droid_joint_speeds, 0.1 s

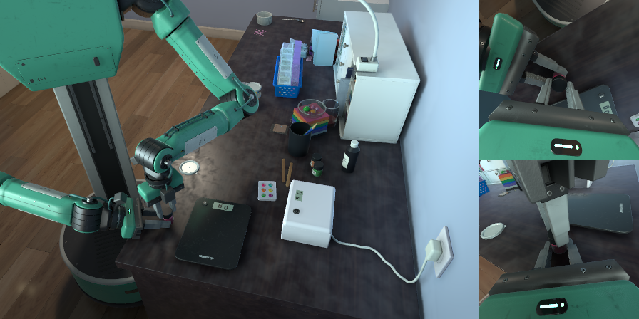R joints 15 14 -53 89 -104 39 -64, 445 139 15, 9 92 -39, 100 -10 1, 30. L joints 27 32 -54 113 41 -101 75, 446 147 50, 0 0 -100, -29 96 0, 30. Torso joints 698. Camera 1143 90 857, -68 28 -68, 38 93 0

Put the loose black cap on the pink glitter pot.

[0.00, 0.00, 0.00, 0.00, 0.00, 0.00, 0.00, 0.81, 0.32, 0.17, -0.41, 0.02, 0.23, 0.25, -1.77, 1.00, 0.000]
